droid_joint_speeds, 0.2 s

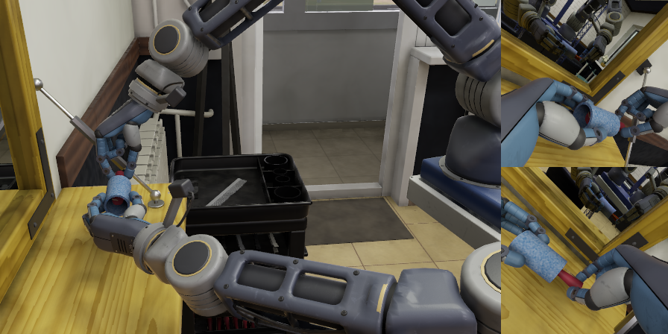R joints 9 42 -8 85 48 22 -41, 844 -234 124, 3 19 -98, 99 -15 0, 4, tips 13 29 104, 13 52 105, 5 38 53, -8 36 47. L joints 25 101 85 72 17 15 -22, 856 -156 116, -14 -99 3, -99 14 7, 29, tips 13 -18 105, 18 -60 106, 3 -60 105, -10 -53 102. Torso joints 558. Camera 876 499 457, -29 -86 -42, -95 32 0

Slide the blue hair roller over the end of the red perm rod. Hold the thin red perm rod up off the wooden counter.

[0.00, 0.00, 0.00, 0.00, 0.00, 0.00, 0.00, 1.00, 0.000, 0.000, 0.000, 0.000, 0.000, 0.000, 0.000, 0.000, 0.000, 0.000, 0.000, 0.000, -0.12, 0.04, 0.06, -0.01, 0.00, -0.12, -0.04, 0.83, 0.000, 0.000, 0.000, 0.000, 0.000, 0.000, 0.000, 0.000, 0.000, 0.000, 0.000, 0.000, 0.000]
